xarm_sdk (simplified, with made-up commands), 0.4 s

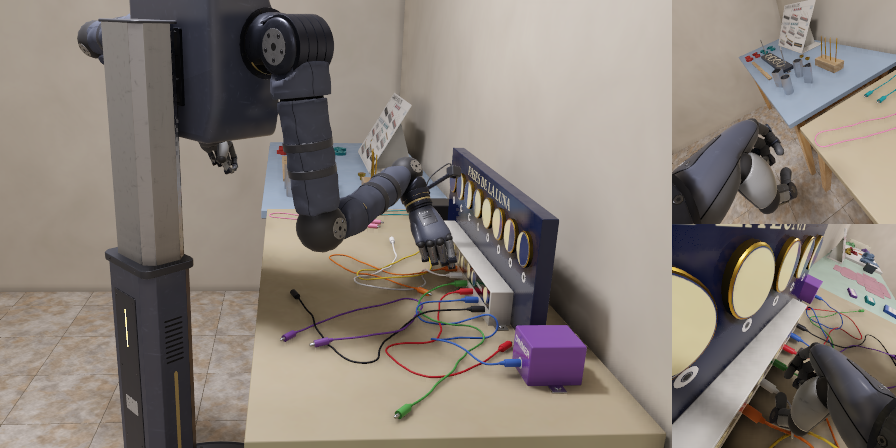R 408 -342 44, 29 -13 -95, -56 -83 -5, 11, tips 18 28 107, 17 66 108, 6 43 74, -10 40 66, -21 39 59. L 336 329 138, 22 -26 -94, -77 -64 0, 9, tips 17 -30 106, 18 -65 108, 6 -43 74, -10 -40 66, -21 -39 60. Base. Camera -742 -1139 558, 68 67 -30, 71 -70 2
right.set_servo_cartesian([407.7, -341.8, 43.9, -176.7, -18.3, -35.0])
right.set_gripper_position(100)
right.move_thumb(17.8, 28.2, 106.9)
right.move_index(17.4, 65.7, 107.9)
right.move_middle(6.4, 43.4, 74.1)
right.move_ring(-9.6, 40.2, 65.8)
right.move_little(-20.9, 39.5, 59.4)
left.set_servo_cartesian([336.2, 329.3, 138.4, 179.9, -19.8, -50.0])
left.set_gripper_position(81)
left.move_thumb(17.2, -29.6, 106.2)
left.move_index(17.5, -64.7, 107.6)
left.move_middle(6.3, -42.9, 74.0)
left.move_ring(-9.7, -39.9, 65.8)
left.move_little(-21.4, -38.8, 59.6)
base.move(0.0, 0.0, 0.0)

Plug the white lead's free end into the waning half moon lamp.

right.set_servo_cartesian([406.0, -280.3, 61.3, -178.2, -18.9, -0.3])
right.set_gripper_position(91)
right.move_thumb(17.7, 28.3, 106.8)
right.move_index(17.3, 65.4, 107.9)
right.move_middle(6.4, 43.4, 74.2)
right.move_ring(-9.6, 39.9, 65.8)
right.move_little(-20.6, 39.5, 59.4)
left.set_servo_cartesian([336.0, 329.1, 138.6, 180.0, -19.8, -50.0])
left.move_thumb(17.0, -29.5, 106.0)
left.move_index(17.4, -65.2, 107.7)
left.move_middle(6.3, -43.6, 73.6)
left.move_ring(-9.8, -39.9, 65.7)
left.move_little(-21.0, -39.3, 59.3)
